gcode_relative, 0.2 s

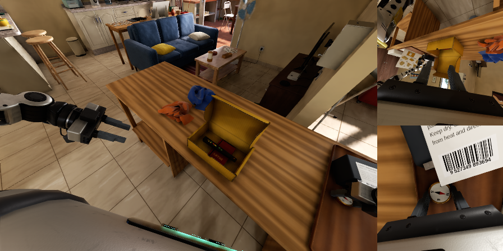R 342 -518 821, 23 -8 -97, -34 -94 0, 50. L 302 281 1021, 22 -80 -55, 97 26 0, 40. Base. Head 14 50. Camera 115 18 1348, 63 15 -76, 24 -97 0

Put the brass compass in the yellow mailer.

T1 G91 G1 X-5.4 Y1.7 Z17.4 A0.0 B0.0 C0.0 S40.3
